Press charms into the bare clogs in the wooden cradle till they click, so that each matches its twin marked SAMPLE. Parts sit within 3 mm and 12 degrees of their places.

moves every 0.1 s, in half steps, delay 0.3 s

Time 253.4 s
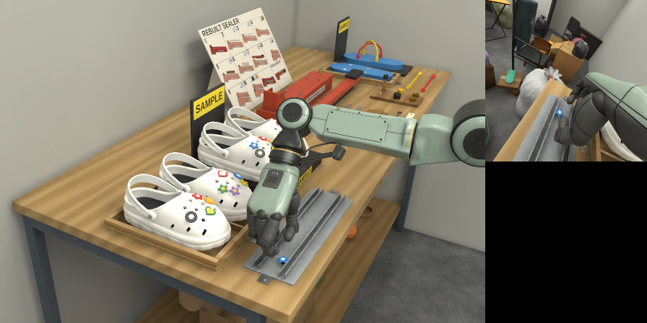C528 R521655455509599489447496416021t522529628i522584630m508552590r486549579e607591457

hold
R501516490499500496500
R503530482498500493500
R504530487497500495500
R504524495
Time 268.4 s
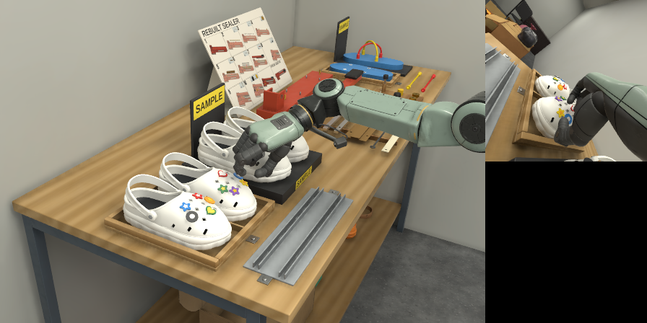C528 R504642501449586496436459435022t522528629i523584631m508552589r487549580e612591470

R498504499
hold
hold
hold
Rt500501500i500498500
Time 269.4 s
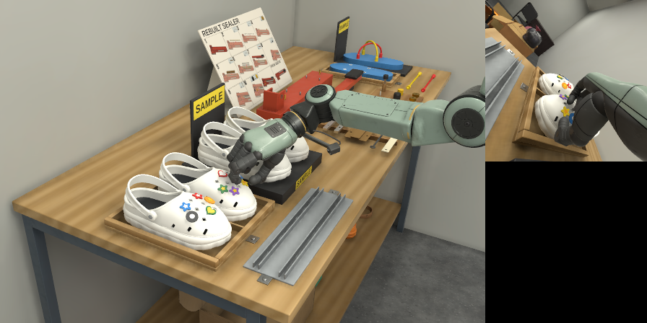C528 R502645501449586496437460434019t522529629i523582631m508552589r487549580e610589471

Rt500502499i500495500
Rt500503499i500495500
Rt500504500i500495500
Rt500504500i501495500
Rt500499500i500499500
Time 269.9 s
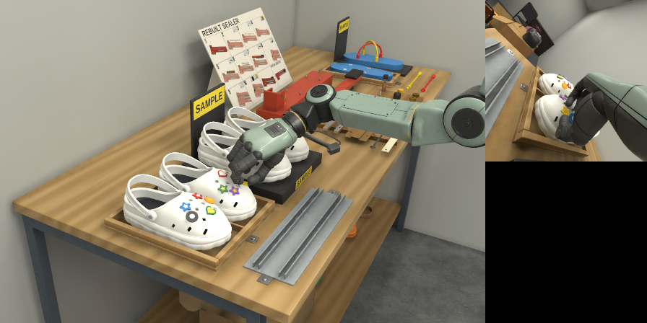C528 R502645501449586496437460434011t522534629i524575631m508552589r487549580e610589471

Rt500501498i500498498m500500499r500500499
Rt501504498i501495497m500500496r500500496
hold
Rm500500496r500500496
Rt500504498m500500496r500500497
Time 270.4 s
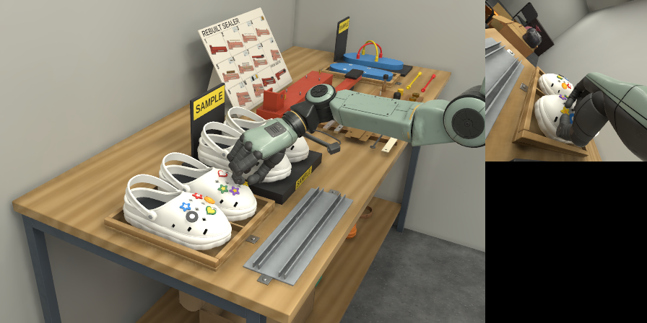C528 R502645501449586496437460434007t522535629i524572631m508552589r487549579e610589471

Ri501494497m500500496r500500497
Rm500500496r500501497
hold
Rm500500496r500501497
R501502498500502500500
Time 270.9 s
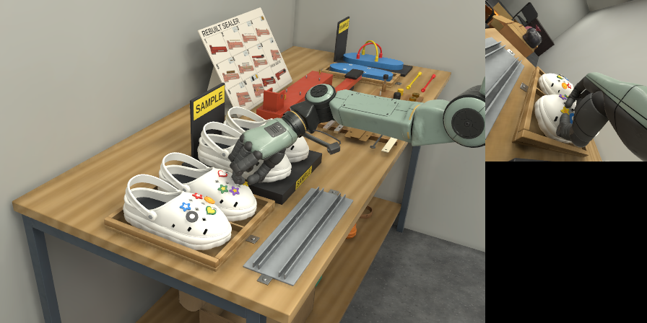C528 R502645501449586496437460434007t522536629i524572631m508552582r487549573e610589471

R502502494500504500500m500501497r500501497
hold
hold
Rm500501499r500501499
hold
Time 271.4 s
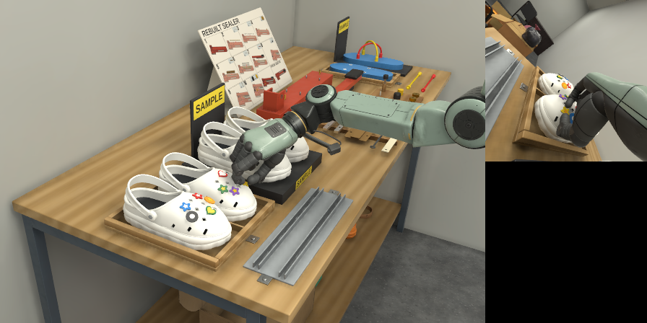C528 R502645500449586497436460435007t522536629i524572631m508553577r486550569e611590470

hold
hold
hold
hold
R501502498
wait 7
Rt500502499i500497499
Rt500501500i500499500
Rt500499500i500501500
hold
Rt500498500i500502500
Rt500498500i500502500
Rt500495500i499506500m500500501r500500501
Rt500492500i498513500m500499506r500498505
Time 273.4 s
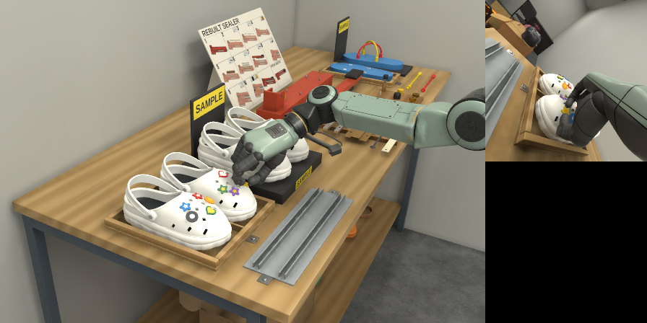C528 R502645500449586497436460435009t522536629i524573631m508554576r486552568e611590470

Ri498514500m500498509r500497508
Rt500498500i499507500m500498509r500497508
Ri500499500m500500507r500499506
Rm500500505r500500504
hold
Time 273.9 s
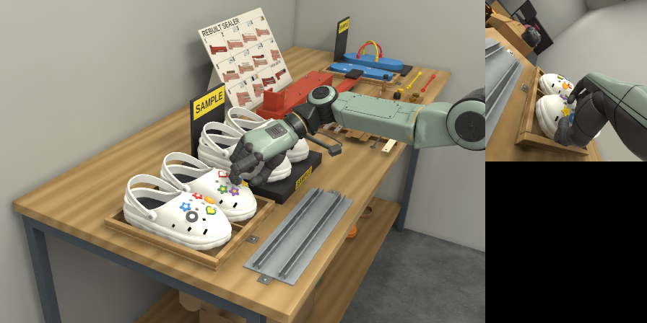C528 R502645500449586497436460435023t522527629i522587631m508552583r487549574e611590470

hold
Rr500500501
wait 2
R506490500
R511480499
R508478500499502502500
R504482499498504501500
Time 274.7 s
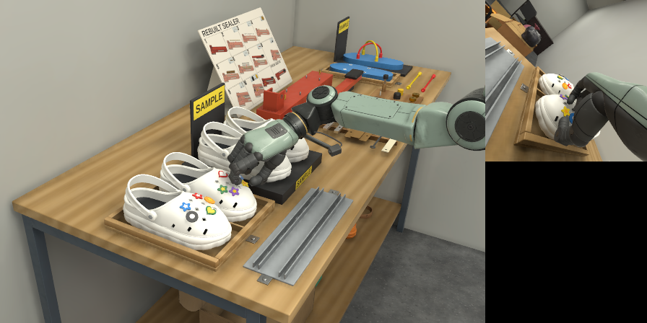C528 R502645500449586497436460435021t522529629i522584631m508552589r487548580e611590470

R504480499495508503500
R504474501494514505500
R506470500491522508500
R509468498489526509500
R509468498486528511500
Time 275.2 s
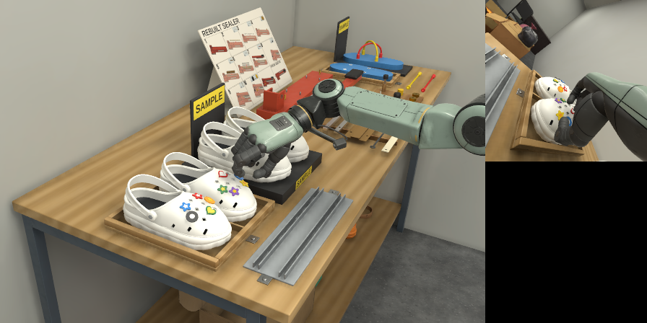C528 R504640500448585497434458438021t522529629i522584631m508552589r487548580e615592467

R509472498486532511500
R511476497486534511500
R511474497486532513500
R513474498486532513500
R513474498488534511500
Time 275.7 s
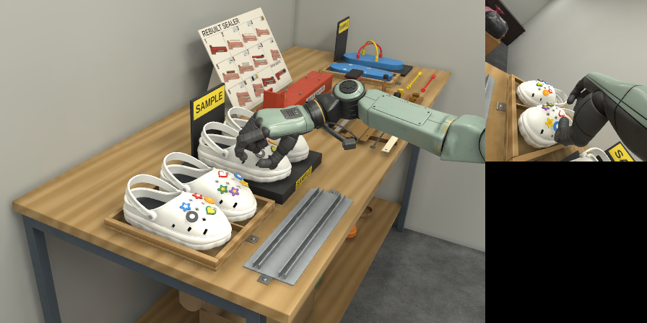C528 R506631500441581502425447461021t522528629i522584631m508552589r487548580e625597458

R513476498488534511500
R515476498486532513500
R515478498486532511500
R516478496486532511500
R513480498489528509500
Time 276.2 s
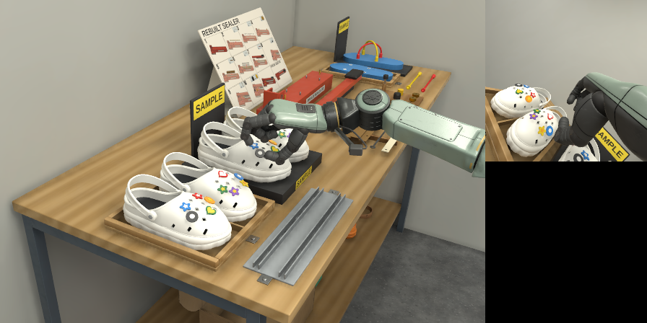C528 R509623500435575512424436494021t522528629i522584631m508552589r487548580e637599446

R511484499491522508500
R507486498494518507500
R507490498494516505500
R507490498494514505500
R507492498494512505500
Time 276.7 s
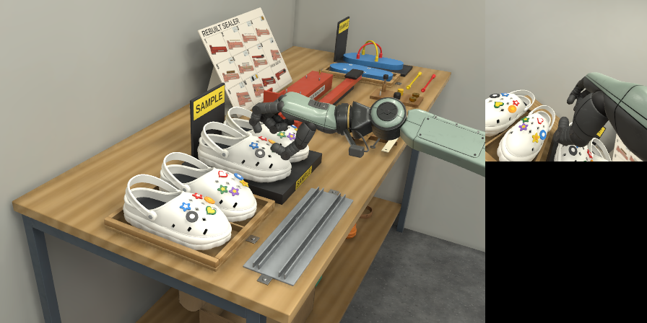C528 R513617500433571521432430522021t522528629i522584631m508552589r487548580e646599440

R506492500494512505500
R506494500495512503500
R504494499495512503500
R504492499494512505500
R506490500496512505500
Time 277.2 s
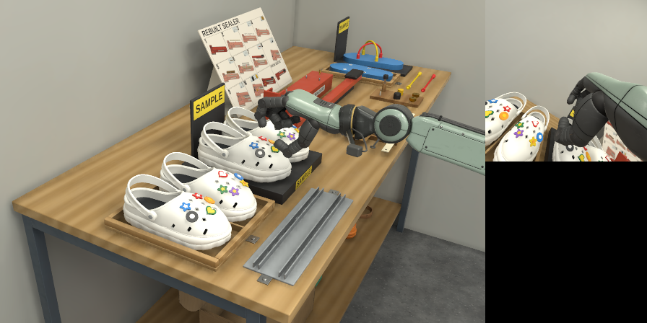C528 R515615500433569527439428535021t522528629i522584631m508552589r487548580e650599438

R508492500497512503500
R507492498495512503500
R506492500494512505500
R504492499494510505500
hold
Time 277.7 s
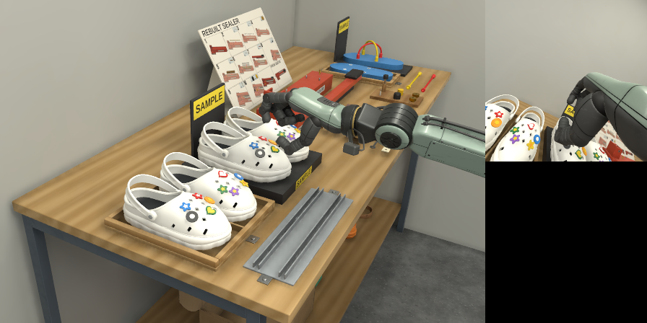C528 R517612499434568531446428544021t522528629i522584631m508552589r487548580e652599438

R502498501500502500500
hold
hold
hold
hold
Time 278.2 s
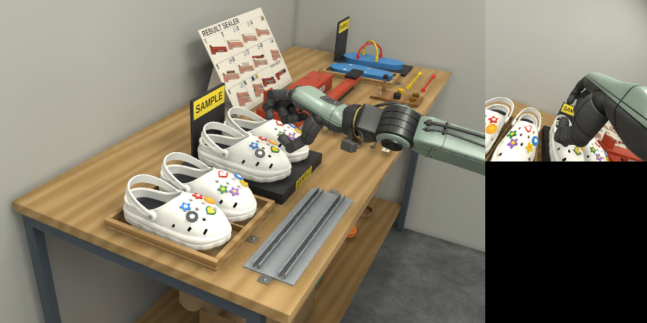C528 R518611499434568534452428550021t522528629i522584631m508552589r487548580e653599438

hold
hold
hold
hold
hold
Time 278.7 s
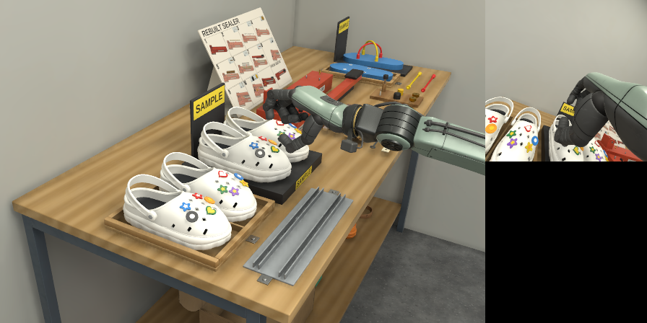C528 R518611499435568534452428550021t522528629i522584631m508552589r487548580e653599438

hold
hold
hold
hold
hold
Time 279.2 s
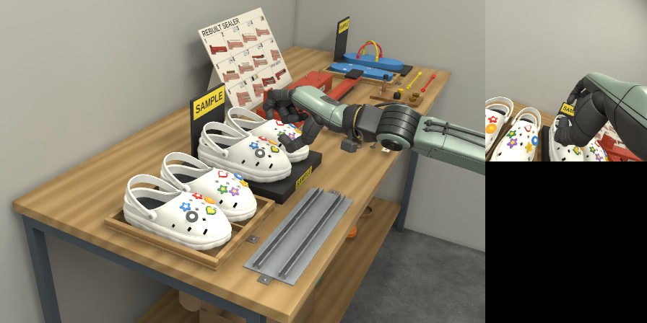C528 R518611499435568534452428550021t522528629i522584631m508552589r487548580e653599438

done
